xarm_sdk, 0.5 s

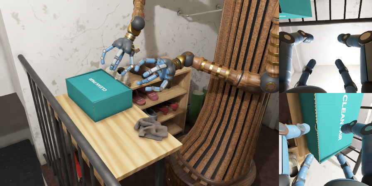R 557 -356 166, 61 7 -79, 63 -64 43, 108, tips 0 -64 178, 63 0 179, 0 63 179, -63 0 179. L 534 -74 214, 99 3 -14, -11 74 -67, 87, tips 0 54 179, 53 0 179, 0 -53 179, -53 0 179. Base. Camera 1120 840 777, -45 -73 -51, -85 52 1
right.set_servo_cartesian([556.9, -356.3, 166.1, 151.2, -25.9, 58.1])
right.set_gripper_position(470)
right.move_thumb(0.0, -64.4, 178.4)
right.move_index(63.3, 0.5, 178.5)
right.move_middle(-0.4, 63.4, 178.6)
right.move_ring(-63.4, -0.2, 178.6)
left.set_servo_cartesian([534.4, -74.3, 213.8, -101.5, 47.2, -96.8])
left.set_gripper_position(380)
left.move_thumb(0.0, 53.7, 179.2)
left.move_index(53.2, -0.1, 179.0)
left.move_middle(-0.2, -53.3, 178.7)
left.move_ring(-53.4, -0.1, 179.0)
base.move(0.0, 0.0, 0.0)

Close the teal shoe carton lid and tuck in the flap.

right.set_servo_cartesian([572.0, -387.6, 250.2, 151.2, -25.9, 58.2])
right.set_gripper_position(476)
right.move_thumb(0.0, -65.1, 178.4)
right.move_index(63.8, 0.4, 178.5)
right.move_middle(-0.4, 63.8, 178.6)
right.move_ring(-64.0, -0.2, 178.6)
left.set_servo_cartesian([534.4, -74.4, 214.1, -101.6, 47.2, -96.9])
left.set_gripper_position(388)
left.move_thumb(0.0, 54.3, 179.2)
left.move_index(54.3, -0.1, 178.9)
left.move_middle(-0.3, -54.4, 178.7)
left.move_ring(-54.6, -0.1, 179.1)
